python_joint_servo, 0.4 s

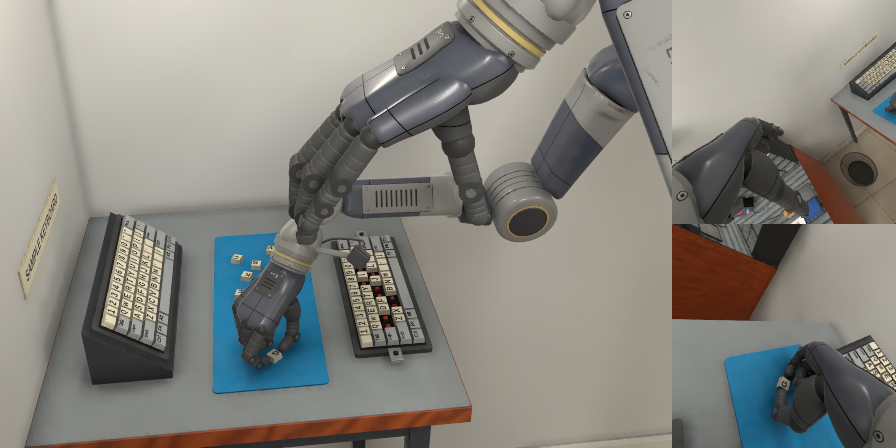R joints 13 32 -23 62 38 -65 -47, 580 -113 1, 0 0 -100, 66 75 0, 11, tips 17 29 106, 17 65 108, 6 43 74, -10 40 66, -22 39 60. L joints 54 94 -36 99 75 -115 35, 454 274 475, 0 0 -100, -100 0 0, 96, tips 15 12 123, 21 -106 124, 4 -106 125, -13 -107 122, -28 -104 102. Torso joints 675. Base. Camera 498 743 750, -1 -85 -52, -100 1 0
right.servo_j([0.230, 0.559, -0.405, 1.081, 0.667, -1.129, -0.819])
right.gripper.move(0.011)
right.move_thumb(0.017, 0.029, 0.106)
right.move_index(0.017, 0.065, 0.108)
right.move_middle(0.006, 0.043, 0.074)
right.move_ring(-0.010, 0.040, 0.066)
right.move_little(-0.022, 0.039, 0.060)
left.servo_j([0.935, 1.645, -0.626, 1.730, 1.311, -2.010, 0.611])
left.gripper.move(0.096)
left.move_thumb(0.015, 0.012, 0.123)
left.move_index(0.021, -0.106, 0.124)
left.move_middle(0.004, -0.106, 0.125)
left.move_ring(-0.013, -0.107, 0.122)
left.move_little(-0.028, -0.104, 0.102)
torso.move(0.675)
base.move(0.000, 0.000, 0.000)

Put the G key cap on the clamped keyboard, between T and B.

right.servo_j([0.233, 0.557, -0.406, 1.084, 0.670, -1.135, -0.829])
right.gripper.move(0.003)
right.move_thumb(0.017, 0.033, 0.106)
right.move_index(0.018, 0.061, 0.108)
right.move_little(-0.021, 0.039, 0.060)
